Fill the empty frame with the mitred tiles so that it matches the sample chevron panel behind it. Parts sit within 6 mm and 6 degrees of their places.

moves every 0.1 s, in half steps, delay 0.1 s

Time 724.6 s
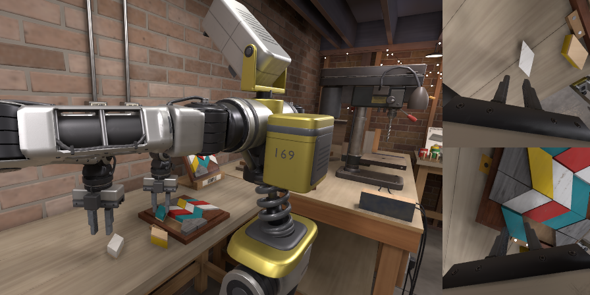C512 R446601435500600500600500502033e493523485 L419592385500600500600500502028e425516317

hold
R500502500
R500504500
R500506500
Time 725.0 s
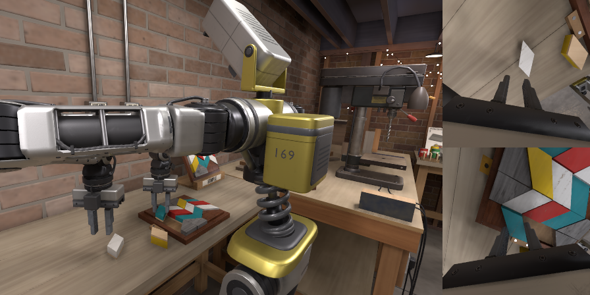C512 R446602436500600500600500502033e492523485 L419592385500600500600500502028e425516317

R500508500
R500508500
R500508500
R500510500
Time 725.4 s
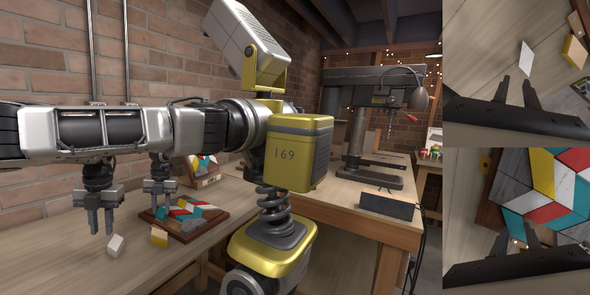C512 R446603436500600500600500502033e492523485 L419592385500600500600500502028e425516317

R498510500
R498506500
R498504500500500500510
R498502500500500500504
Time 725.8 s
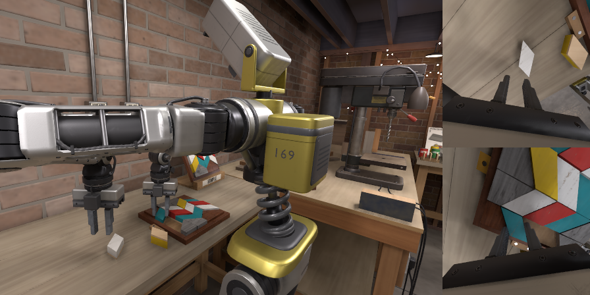C512 R445605436500600500600500502033e492525484 L419592385500600500600500502028e425516317

R500498500 L500500500500500500523
R500490500 L500500502
R500478500
R502466504 L502502504500498500500
